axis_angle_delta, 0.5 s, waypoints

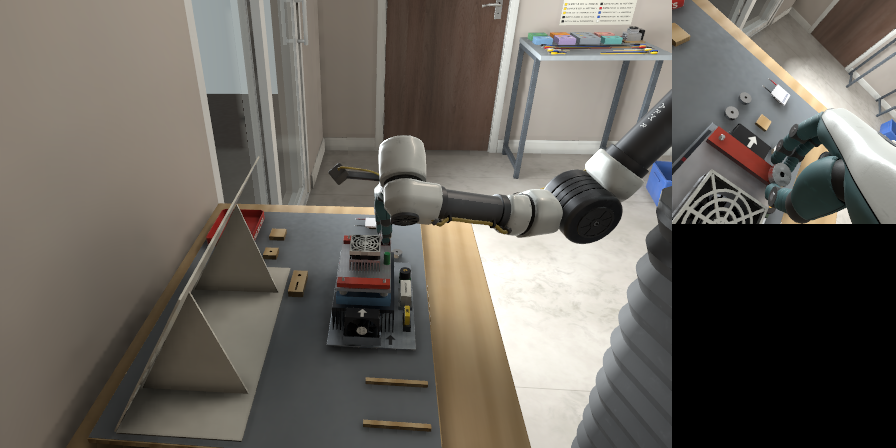R 468 -382 953, 0 0 -100, -21 -98 0, 19, tips 15 30 125, 24 63 125, 6 63 126, -10 40 65, -21 39 60. Base. Camera 703 396 1466, -15 -84 -52, -98 19 -2

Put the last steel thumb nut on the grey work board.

position: -0.1 0.0 0.0; rotation: 0.01 0.01 1.00 26.1; gripper: 0.1; thumb: 0.1 1.5 -0.5; index: -0.1 -0.5 -0.2; middle: 0.0 -0.7 -0.3; ring: 0.0 0.0 -0.3; little: 0.1 0.1 -0.3
base: 0.0 0.0 0.0
